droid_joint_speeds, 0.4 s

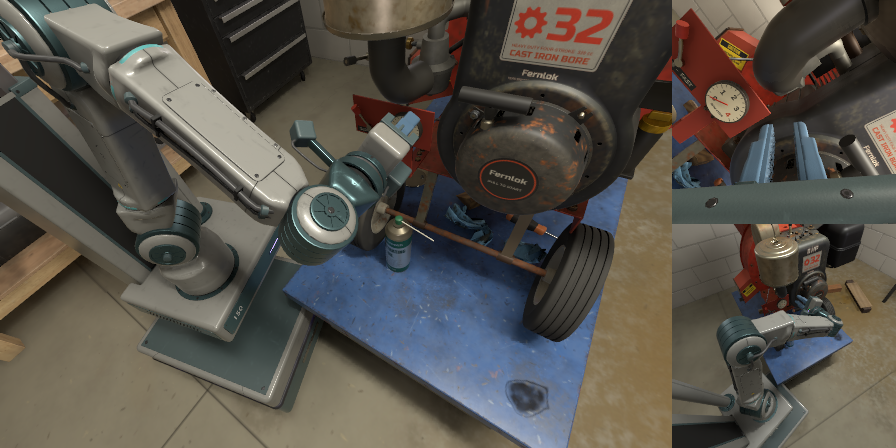R joints -33 11 -45 115 91 89 -3, 512 161 496, 23 97 -12, 51 -1 86, 17. Torso joints 132. Base. Camera 580 -220 775, -31 54 -78, 94 32 -15

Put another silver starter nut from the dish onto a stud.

[-0.20, -0.80, 0.20, 0.37, -0.86, -0.62, -0.13, 0.85, 0.000, 0.000, 0.000, 0.000]
